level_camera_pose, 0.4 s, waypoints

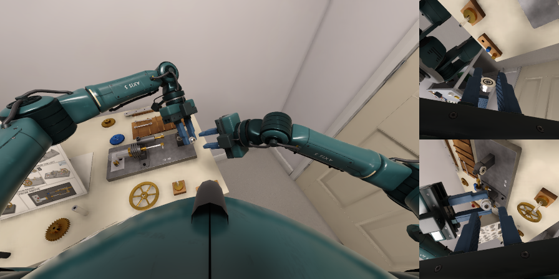R -12 374 311, -76 57 33, 33 76 -56, 29. L -66 403 339, 31 77 -55, 59 30 75, 23. Base. Head 0 50. Camera 561, 0 77 64, 100 0 0
R497593328424557533533576444029 L484601335531577445559530575023 B500500500 E500500

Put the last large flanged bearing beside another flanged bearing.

R499592327424557533533576444029 L476597348520590461576511564000
